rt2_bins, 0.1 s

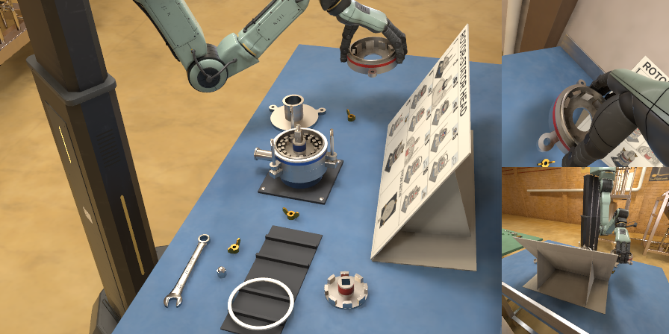R 579 -247 193, 5 -3 -100, 76 -65 6, 115, tips 19 -12 147, 28 134 143, 6 132 148, -16 125 146. Base. Camera -520 -1422 1110, 40 67 -62, 81 -57 -9

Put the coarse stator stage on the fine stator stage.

0 114 125 131 128 129 119 11 128 128 128 128 128 128 128 128 128 128 128 128 128 128 128
